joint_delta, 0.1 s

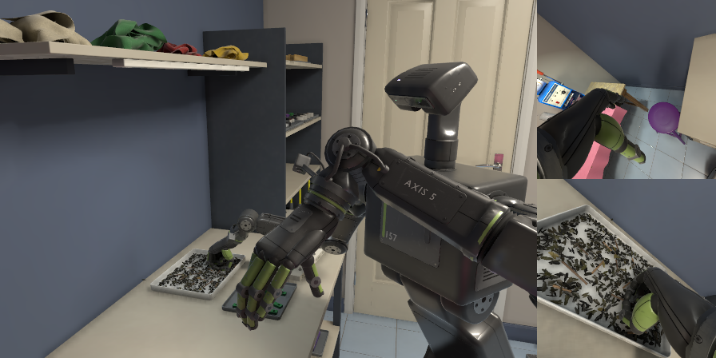R joints -20 35 49 90 33 -64 10, 271 -674 1, 1 0 -100, 67 -74 1, 0, tips 18 38 107, 19 53 109, 6 44 74, -10 40 66, -22 39 60. L joints 102 40 -73 109 72 -96 66, 489 133 362, 0 0 -100, -100 0 0, 96, tips 15 12 123, 21 -106 124, 4 -106 125, -13 -107 122, -28 -104 102. Torso joints 458. Base. Camera 748 575 662, -46 -85 -24, -88 48 -1

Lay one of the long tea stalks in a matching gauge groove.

R500499499499500500499500t500501499i500498499m500500500r500501499l500500500 B500500500
